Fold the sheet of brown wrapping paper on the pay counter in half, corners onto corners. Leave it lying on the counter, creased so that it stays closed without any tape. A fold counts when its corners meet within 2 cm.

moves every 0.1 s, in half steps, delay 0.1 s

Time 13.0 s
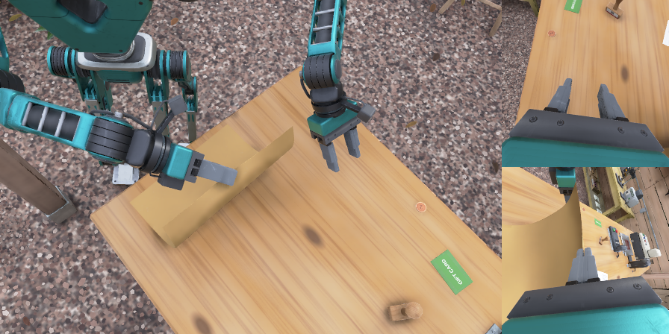C567 R500680317587548491539420454001e388676354 L561707341537577448419499442050e548663443

R489582514488500490500
R487560513492500493500
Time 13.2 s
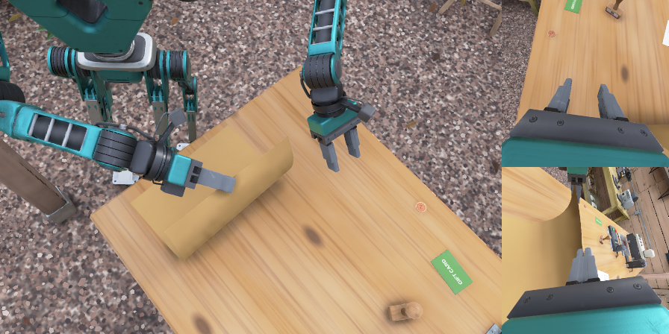C567 R499691319589543489535416459001e383684354 L561707341537577448419499442050e548663443

R493532508
hold
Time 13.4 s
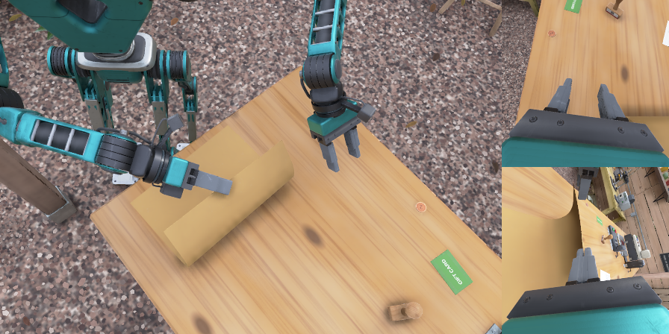C567 R498696320590541488534414461001e381687355 L561707341537577448419499442050e548663443

R500500500
hold
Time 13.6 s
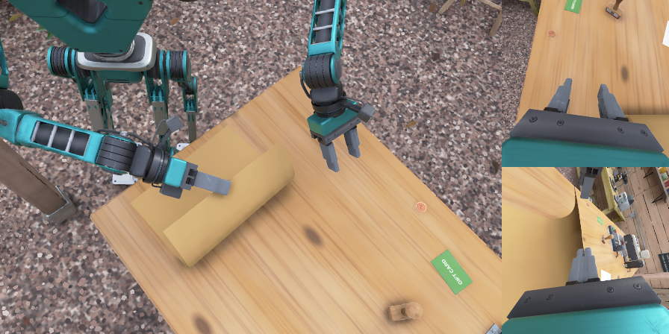C567 R498696320590541488534414461001e381687355 L561707341537577448419499442050e548663443

hold
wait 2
R489518510496498497500
